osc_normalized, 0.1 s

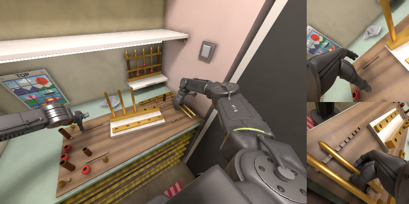R 533 -485 32, 1 -39 -92, -1 92 -39, 19, tips 13 23 104, 20 55 105, 5 55 105, -9 34 56, -18 33 50. L 584 139 145, 0 0 -100, -100 0 0, 81, tips 13 11 103, 20 -89 104, 5 -90 105, -8 -34 56, -18 -33 50. Base. Camera 129 -40 590, 66 -34 -67, -46 -89 0

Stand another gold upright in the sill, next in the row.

[0.000, 0.000, 0.000, 0.000, 0.000, 0.000, 0.56, 0.002, -0.020, 0.000, 0.001, 0.013, 0.001, 0.000, 0.009, 0.001, 0.000, 0.000, -0.006, 0.000, 0.000, 0.000, 0.000, 0.000, 0.000, 0.000, 0.000, 0.000, -1.00, 0.000, 0.000, 0.000, 0.000, 0.000, 0.000, 0.000, 0.000, 0.000, 0.000, 0.000, 0.000, 0.000, 0.000, 0.000, 0.000, 0.000, 0.000]
